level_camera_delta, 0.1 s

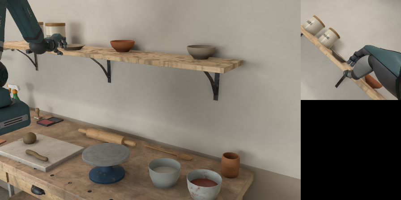R -444 204 1583, 15 65 75, 14 -76 63, 24, tips 15 27 125, 21 66 125, 4 67 125. Camera 1637, 0 28 96, 100 0 0

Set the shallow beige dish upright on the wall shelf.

R489460532504497499501t500499499i500500500m500500500
